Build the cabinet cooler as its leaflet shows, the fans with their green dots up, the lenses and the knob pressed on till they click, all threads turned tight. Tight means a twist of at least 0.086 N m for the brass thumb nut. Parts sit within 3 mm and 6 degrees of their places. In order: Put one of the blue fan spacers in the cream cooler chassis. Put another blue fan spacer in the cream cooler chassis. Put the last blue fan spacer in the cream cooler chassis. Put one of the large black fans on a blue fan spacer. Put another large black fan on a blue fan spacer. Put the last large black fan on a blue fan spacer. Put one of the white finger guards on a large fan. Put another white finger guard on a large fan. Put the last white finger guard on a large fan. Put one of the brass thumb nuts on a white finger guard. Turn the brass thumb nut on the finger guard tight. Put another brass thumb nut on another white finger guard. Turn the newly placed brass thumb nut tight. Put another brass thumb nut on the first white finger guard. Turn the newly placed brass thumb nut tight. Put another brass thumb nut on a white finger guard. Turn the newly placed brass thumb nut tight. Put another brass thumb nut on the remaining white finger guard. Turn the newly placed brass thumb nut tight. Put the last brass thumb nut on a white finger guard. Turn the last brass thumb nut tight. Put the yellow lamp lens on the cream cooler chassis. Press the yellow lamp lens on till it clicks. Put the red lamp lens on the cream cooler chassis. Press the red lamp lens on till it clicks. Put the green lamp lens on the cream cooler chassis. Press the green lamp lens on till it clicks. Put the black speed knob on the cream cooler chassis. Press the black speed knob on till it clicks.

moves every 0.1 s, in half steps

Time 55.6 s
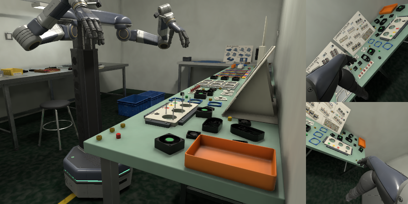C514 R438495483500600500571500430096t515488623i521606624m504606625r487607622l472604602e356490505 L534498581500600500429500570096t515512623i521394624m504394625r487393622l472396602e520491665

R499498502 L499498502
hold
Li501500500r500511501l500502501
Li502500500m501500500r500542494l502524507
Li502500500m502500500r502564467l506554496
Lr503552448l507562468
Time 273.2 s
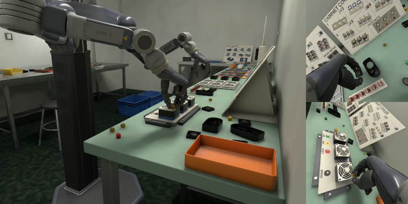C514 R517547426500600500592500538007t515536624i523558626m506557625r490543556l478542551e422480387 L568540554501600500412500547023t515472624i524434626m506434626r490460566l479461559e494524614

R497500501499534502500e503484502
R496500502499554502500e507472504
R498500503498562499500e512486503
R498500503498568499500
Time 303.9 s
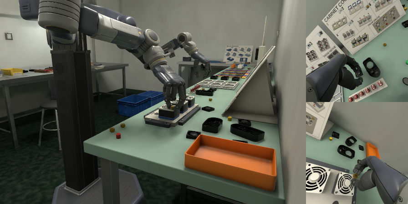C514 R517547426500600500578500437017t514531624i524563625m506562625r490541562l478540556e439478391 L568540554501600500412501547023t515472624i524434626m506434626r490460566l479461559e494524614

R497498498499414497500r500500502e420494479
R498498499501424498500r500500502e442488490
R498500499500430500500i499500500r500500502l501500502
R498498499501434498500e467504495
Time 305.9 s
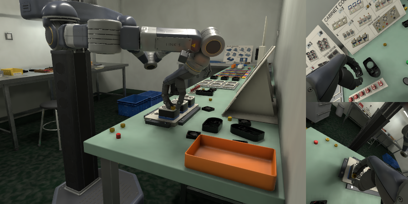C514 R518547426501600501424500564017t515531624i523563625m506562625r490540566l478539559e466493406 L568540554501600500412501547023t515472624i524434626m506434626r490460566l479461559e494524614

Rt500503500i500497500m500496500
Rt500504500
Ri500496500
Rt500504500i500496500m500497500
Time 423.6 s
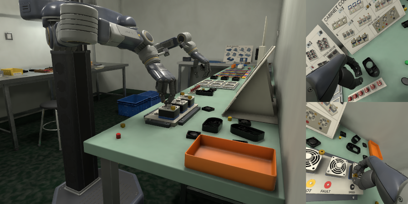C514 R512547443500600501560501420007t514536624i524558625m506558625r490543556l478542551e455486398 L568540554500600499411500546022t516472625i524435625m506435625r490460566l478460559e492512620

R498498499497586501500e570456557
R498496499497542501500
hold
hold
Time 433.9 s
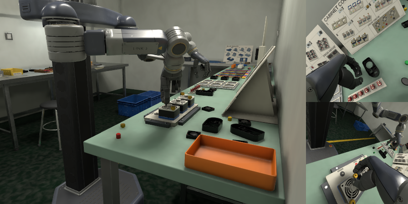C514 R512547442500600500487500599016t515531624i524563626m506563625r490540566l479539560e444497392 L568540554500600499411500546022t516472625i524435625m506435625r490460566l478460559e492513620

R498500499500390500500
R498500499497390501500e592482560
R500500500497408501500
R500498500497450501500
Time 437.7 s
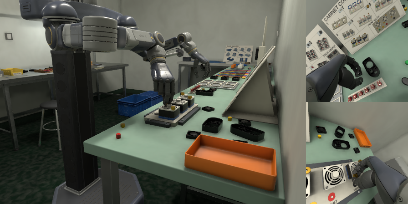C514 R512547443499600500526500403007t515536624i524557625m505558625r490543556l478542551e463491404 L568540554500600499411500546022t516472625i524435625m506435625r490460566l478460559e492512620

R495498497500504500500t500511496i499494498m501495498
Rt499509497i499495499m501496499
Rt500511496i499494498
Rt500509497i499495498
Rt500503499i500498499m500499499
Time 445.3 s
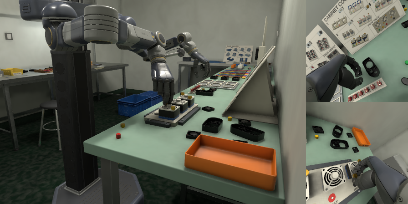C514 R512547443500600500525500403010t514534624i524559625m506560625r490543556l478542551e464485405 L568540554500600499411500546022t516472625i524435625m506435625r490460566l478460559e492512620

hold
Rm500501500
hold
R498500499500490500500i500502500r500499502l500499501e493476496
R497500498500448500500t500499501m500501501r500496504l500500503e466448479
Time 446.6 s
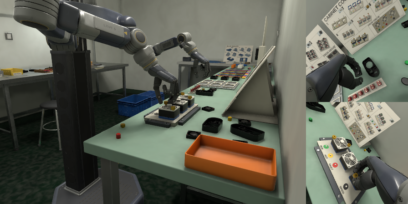C514 R511548443498600499599502510016t514531624i524563625m507562625r490540565l479539559e429476389 L568540554500600499411500546022t516472625i524435625m506435625r490460566l478460559e492512620

R499498497501436498500
R499498497503436499500e484530492
R500498500501436498500
R500498500501434498500e512562496
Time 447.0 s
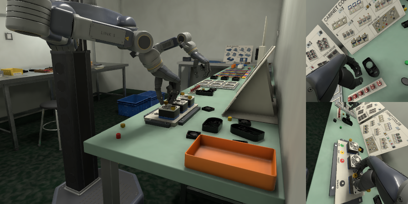C514 R512548442499600499583501555016t514531624i524563625m507562625r490540566l478539559e426483387 L568540554500600499411500546022t516472625i524435625m506435625r490460566l478460559e492512620

R498500499500422500500
R498500499500410500500e549554509
R499500502500402500500
R499498502500394500500e589526529
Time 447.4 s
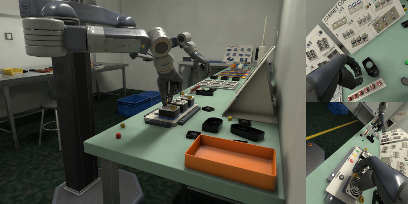C514 R512548442499600499532501595016t514531624i524563625m507562625r490540566l478540559e435495389 L568540554500600499411500546022t516472625i524435625m506435625r490460566l478460559e492512620

R500498500500390500500
R500498500500390500500e606496550
R500500500499390502500
R498500499497390501500e591478562
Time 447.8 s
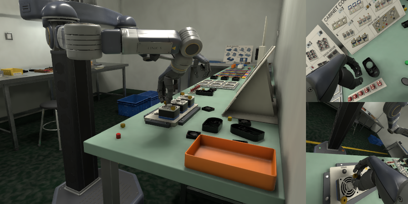C514 R512547442500600501461499592016t514531624i524563625m507562625r490540566l478540559e456496399 L568540554500600499411500546022t516472625i524435625m506435625r490460566l478460559e492512620

R497500501498420499500
R498496499497464501500
hold
Rt501501500m500499500
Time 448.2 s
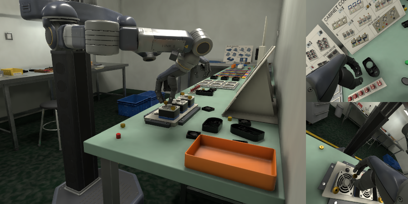C514 R512547442499600500423499564016t514531624i524563625m507562625r490540566l478540559e464493405 L568540554500600499411500546022t516472625i524435625m506435625r490460566l478460559e492512620

R498500499t501505500i500496500m500495500
hold
Rt500505500i500496500m500495500
Rt500501500i499500500m500499500
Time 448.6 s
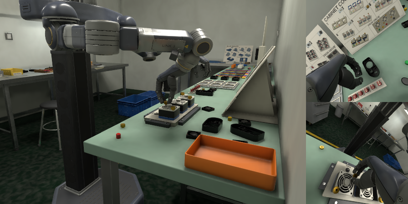C514 R512547442499600499423500564009t515535625i524559625m507559626r490540566l478540559e464493405 L568540554500600499411500546022t516472625i524435625m506435625r490460566l478460559e492512620

Rt500505498i499499499m499497498r500500499
Rt501510496i499497498m499495497r500500497l500500497
Rt501512496i499495499m499494497l501500497
Rt501509497i500497499m500495498r500500497
R497500501501528498500r500500497l501501498
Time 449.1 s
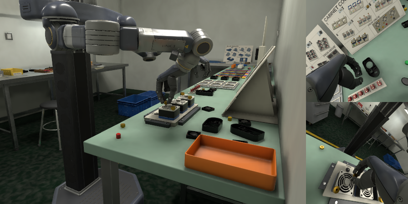C514 R512547442499600499423500564007t515536624i523559625m506559625r490540563l479540557e464493405 L568540554500600499411500546022t516472625i524435625m506435625r490460566l478460559e492512620

R496500499501574498500t500508498l501500498e450512459
R496498499500602500500r500500497l500500498
R496498499500608500500t500509497r500500497l500500498e409508445
R496500499501610498500t501510496i499496499m500495498l500500498
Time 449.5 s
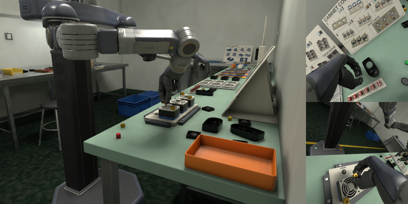C514 R512548442499600499480501598007t515536624i524558624m506558625r490540559l479540554e449495395 L568540554500600499411500547022t516472625i524435625m506435625r490460566l478460559e492512620

R496498499499610497500t501512496r500501498l500501498e400496459
R497498501501606498500i499495499m500494497r500501498l500501498
R497498501501600498500e430454482
R497498501500590500500r499501499l500501499e451420491
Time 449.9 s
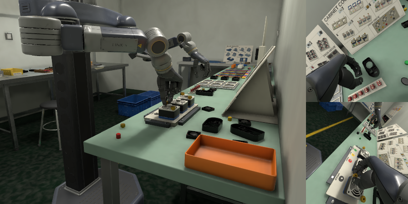C514 R512548442499600500557501582007t515536624i524558625m507558625r490541557l478541552e430491388 L567540554500600499411500547022t516472625i524435625m506435625r490460566l478460559e492512620

R497500501498576499500l500501499
R497500501498568499500e488434507
R497498501501564498500r500502499e500464507
R497500501501562498500e505486503
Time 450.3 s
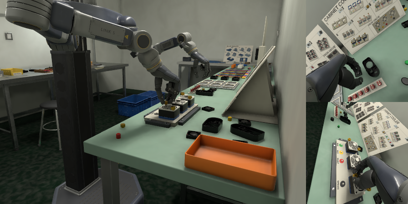C514 R512548442499600499591501541007t515537624i524558625m507559625r490542556l478542551e426476388 L568540554500600499411500546022t516472625i524435625m506435625r490460566l478460559e492512620

R497500501500564500500
R499498502500566500500
R499500502500570500500
R500498500500580500500
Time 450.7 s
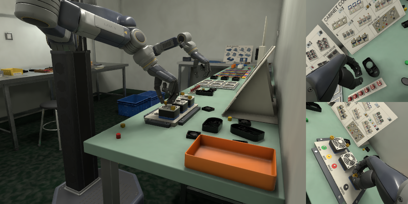C514 R511548443499600500600501492007t515537624i524558625m507559625r490543556l478542551e432475390 L568540554500600499411500546022t516472625i524435625m506435625r490460566l478460559e492512620

R500498500500590500500e586508527
R500500500498600499500
R500500500498608499500e611512554
R500498500499612502500
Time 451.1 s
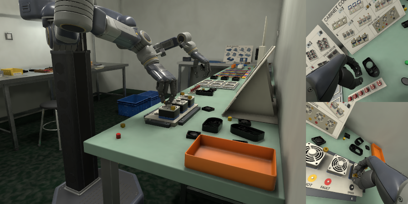C514 R512548443500600501568500427007t515536624i524558625m507558625r490543556l478542551e452477398 L568540554500600499411500546022t516472625i524435625m506435625r490460566l478460559e492512620

R498500499499604502500e585496563
R498500499499564502500
hold
R497498498499504502500
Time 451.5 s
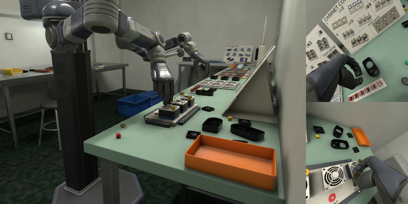C514 R512548443500600500525500403007t515536624i524558625m507558625r490543556l478542551e464477406 L568540554500600499411500546022t516472625i524435625m506435625r490460566l478460559e492512620

Rt502508497i499498499m500496499
Rt502509497i499497499
Rt501507498i499498499m500497499
Rt500503499i500499499m500499499
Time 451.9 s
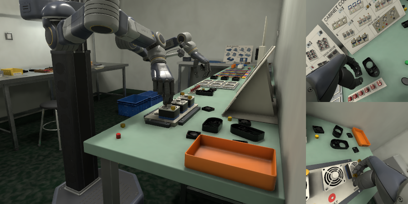C514 R512547443499600499525499403008t515535624i524558624m507559625r490543556l478542551e464477407 L568540554500600499411500546022t516472625i524435625m506435625r490460566l478460559e492512620

Rt499500500i500501500m500501499
Rt500498500i500502500m500502499
Rt500497500i500503500m500503500
Rt500498500
R497500501500492500500
R498500499503454499500t500499500r500498504l500499503e469482479
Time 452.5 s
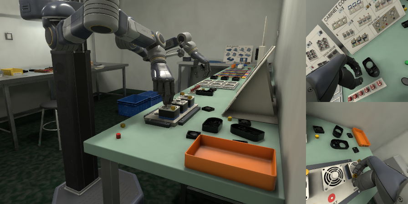C514 R512547443499600499527499404014t515532624i524561625m507562625r490543556l478542551e464477407 L568540554500600499411500546022t516472625i524435625m506435625r490460566l478460559e492512620

R497500498503412499500i500501501r500499503
R494498498500394500500t500499500m500501500r500497506l501497506e408478443
R496500499500392500500r500499505l501498505e399486446
R496500499503400499500r500499505
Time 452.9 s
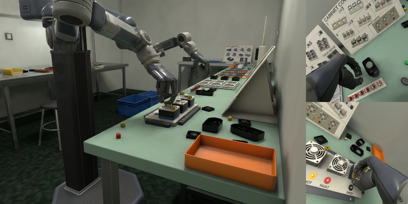C514 R512548443499600499584501446016t515532624i524563625m507562625r490540562l478539557e446473396 L567540554500600499411500547022t516472625i524435625m506435625r490460566l478460559e492512620

R498498499503410499500r500500503l500500502e406516460
R497500501501418498500r500500502
R498500499501428498500r500500502l500500501
R498498499503434499500
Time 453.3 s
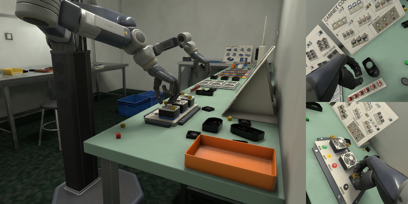C514 R511548443499600499600501506016t515531624i524562625m507563625r490540565l478539559e430474390 L568540554500600499411500547022t516472625i524435625m506435625r490460566l478460559e492512620

R498498499503438499500l501500501
R499498497501438498500
R499498497501438498500e489568488
R500498500501438498500
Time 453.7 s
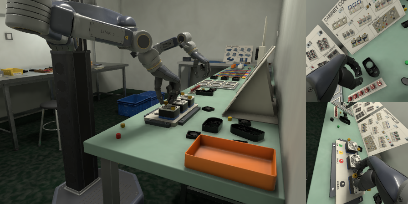C514 R512548442499600499589501546016t515531624i524562625m507563625r490540566l479539559e425482387 L568540554500600499411500546022t516472625i524435625m506435625r490460566l478460559e492512620

R498500499500430500500
R497500501500416500500
R499500502500406500500e562548515
R500500500500398500500
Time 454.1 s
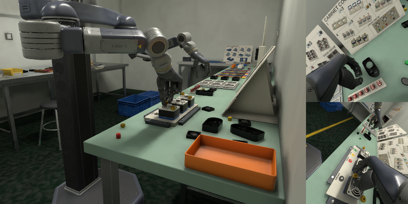C514 R512548442499600500541500591016t515531624i524562625m507563625r490540566l479539559e433496389 L568540554500600499411500546022t516472625i524435625m506435625r490460566l478460559e492512620

R500500500500392500500e597508535
R500500500500390500500
R500498500498390499500e604488554
R500498500498390499500
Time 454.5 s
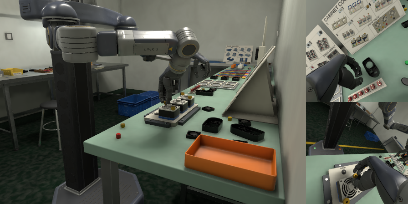C514 R512548442500600501461499592016t515531624i524562625m507563625r490540566l479539560e454497398 L568540554500600499411500546022t516472625i524435625m506435625r490460566l478460559e492512620

R498498499497400501500e583472559
R498500499497442501500
R498498499497482501500
hold
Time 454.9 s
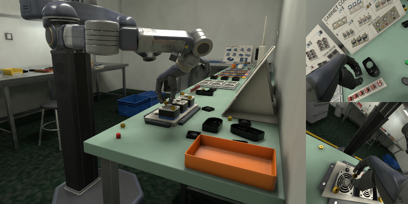C514 R512547443499600500423499564016t515531624i524562625m507563625r490540566l479539560e464493405 L568540554500600499411500546022t516472625i524435625m506435625r490460566l478460559e492512620

Rt500504500i500495500m500496501
R498500499
Rt500504500i500495500m500495500
Rt500501500i500499500m499499500
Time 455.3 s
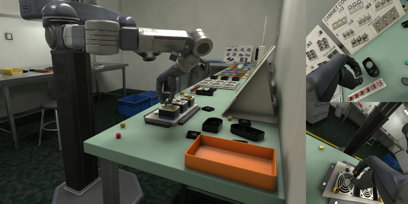C514 R512547442499600500423499564010t515534624i524559626m507560626r490540566l479539560e464493405 L568540554500600499411500547022t516472625i524435625m506435625r490460566l478460559e492512620

Rt500506498i499497498m499497498r500500499l500500499
Rt501511496i499494497m499495497r500500497l500500497
R498500499501510498500t501513495i498493497m500493496
R497500501501550498500r500500497e464502471
R496498499498590499500r500500497l501501498
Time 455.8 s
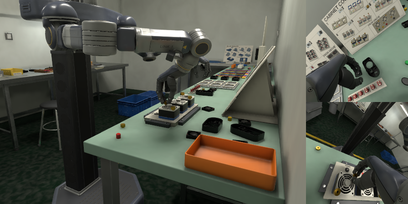C514 R512548442500600500435500576007t515536623i524558625m506558624r490540563l479539557e461493402 L568540554500600499411500547022t516472625i524435625m506435625r490460566l478460559e492512620

R496498499498606499500i499493498m500495498l501501498e414512444
R496498499501610498500r500500497l501501498e405508448
R497498498501610498500r500500497l500500498e401494454
R497498501501608498500
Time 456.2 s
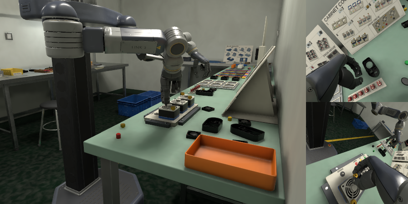C514 R512548442499600499512501599007t515536623i524558625m507559625r490540560l479540554e441494391 L568540554500600499411500546022t516472625i524435625m506435625r490460566l478460559e492512620

R497498501500604500500m499494498r500501497l500500498e418468475
R497498501501600498500e439432487
R498498499499586497500
R498498499498572499500r499501499l500501499e482430505
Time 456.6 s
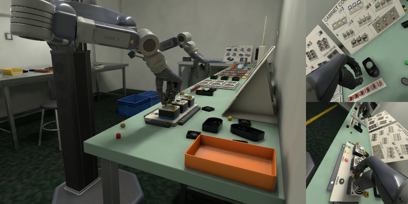C514 R512548442499600499576501565007t515536623i524557625m506558625r490541557l479540552e427482388 L568540554500600499411500546022t516472625i524435625m506435625r490460566l478460559e492512620

R498498499500564500500e496458507
R497500501500562500500e502490501
R497500501501564498500r500501499l500501499e510510500
R498498499501564498500
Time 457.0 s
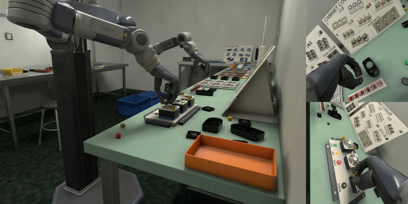C514 R512548443499600500597501523007t515536623i524557625m506558625r490542557l478541551e427477388 L568540554500600499411500546022t516472625i524435625m506435625r490460566l478460559e492512620

R498498499500566500500
R498498499499578502500
R498498499498588499500e581502526
R500498500498596499500
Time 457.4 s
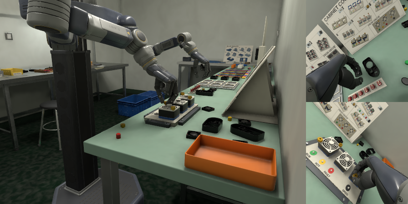C514 R512548443499600500594501466007t515536623i524557625m506558625r490542556l478542551e439478391 L568540554500600499411500546022t516472625i524435625m506435625r490460566l478460559e492512620

R500498500500604500500e607506549
R498498499500610500500
R498498499497610501500e598508566
R497498501497580501500e564488551
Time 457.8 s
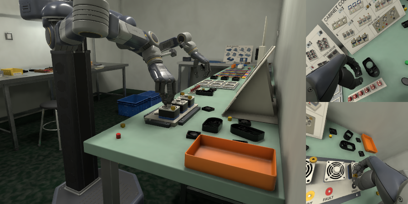C514 R512548443500600500540500408007t515535623i524557625m506558625r490542556l478542551e461481403 L568540554500600499411500546022t516472625i524435625m506435625r490460566l478460559e492512620

R496498499499536502500
hold
hold
Rt500511497m500495498r500501500
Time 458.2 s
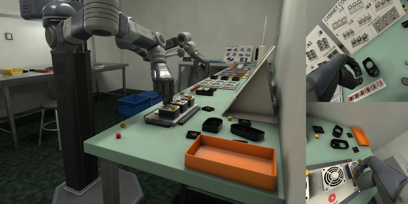C514 R512548443500600499525500403007t515535624i524557625m506558625r490543556l478542551e464479406 L568540554500600499411500546022t516472625i524435625m506435625r490460566l478460559e492512620

R497498498500500500500t500505499i499497499m500498499
Rt500499500i500501500m500501500r500499500
Rt500499500i500502500m500502500r500499500
Rt500498500i500503500m500503500
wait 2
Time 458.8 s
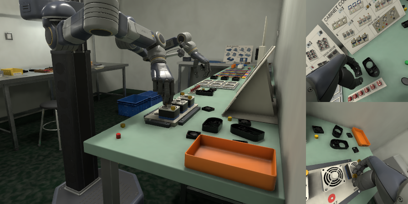C514 R512547443500600499525500403013t515532624i524560625m506561625r490542556l478542551e464479406 L568540554500600499411500546022t516472625i524435625m506435625r490460566l478460559e492512620

R497500501
hold
R497500501500470500500i500501500m500501500r500500501l500500501
R498500499502426501500t500501500e447476461
R497498498502400501500t500501500i500501500r500499502
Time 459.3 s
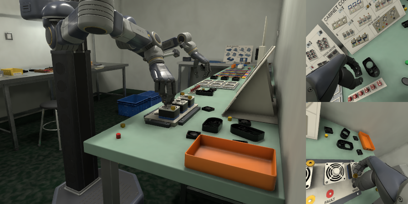C514 R512548443499600500549500413013t515532624i524561625m506561625r490542557l478542551e459477402 L568540554500600499411500547022t516472625i524435625m506435625r490460566l478460559e492512620

R495498497501392498500t500499500i500501500r500499504l501498503e398482443
R497500498501398498500i500501500r500499505l501498504
R498498499501412498500r500500505l501498505e410492465
R498498499503422499500m500501500r500500504l501499504
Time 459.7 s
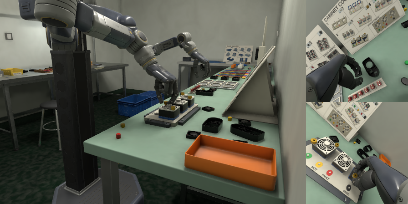C514 R512548443499600499596501470015t515532624i524562625m506562625r490541562l478540556e438474392 L568540554500600499411500546022t516472625i524435625m506435625r490460566l478460559e492512620

R498498499503428499500l500500502e434524477
R498498499503432499500t500499500r500500502l500500502
R498500499501436498500r500500502
R499500497501436498500
